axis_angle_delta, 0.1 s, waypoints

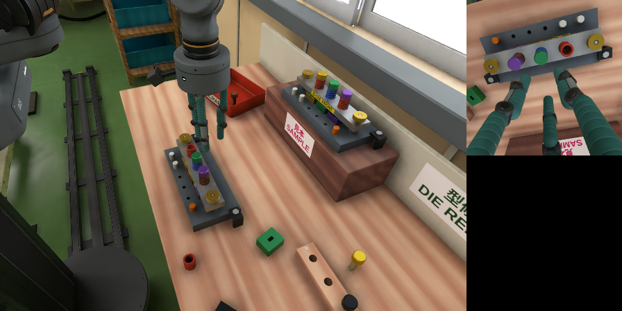R 482 -97 150, 0 0 -100, -49 87 0, 42. Base. Camera 336 -571 580, 28 65 -70, 92 -39 1

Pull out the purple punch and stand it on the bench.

position: -2.9 -4.3 -0.7; rotation: 0.27 0.02 -0.96 1.2
base: 0.0 0.0 0.0
